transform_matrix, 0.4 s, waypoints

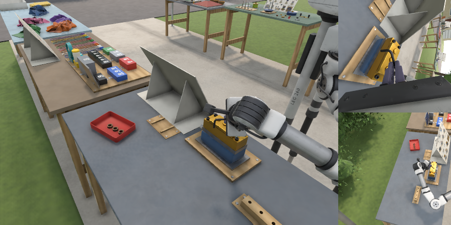R 608 -152 188, -46 -60 -66, -39 -53 75, 5. Base. Camera 1115 219 639, -48 -66 -58, -81 58 0
matrix: 0.797 -0.393 -0.458 0.608 -0.604 -0.527 -0.597 -0.152 -0.007 0.753 -0.658 0.188; gripper: 0.005
base: 0.000 0.000 0.000

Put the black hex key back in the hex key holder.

matrix: 0.508 -0.743 -0.436 0.655 -0.861 -0.439 -0.256 -0.280 -0.002 0.506 -0.863 0.152; gripper: 0.000
